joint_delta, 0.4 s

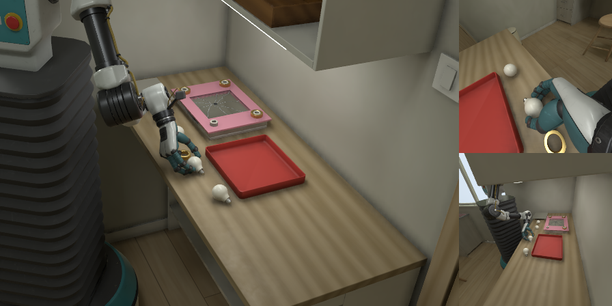R joints -44 26 112 -4 -104 -137, 19 -478 28, 8 -72 -69, -95 16 -28, 43, tips 15 19 124, 25 77 125, 6 77 125, -10 43 56, -22 41 51. Torso joints 431. Base. Camera -1415 -756 1033, 83 10 -55, 16 -99 6

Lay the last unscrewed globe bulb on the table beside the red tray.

R498502505503497502520t500489500i500509500m500508500r500498508l500498506 B500500500
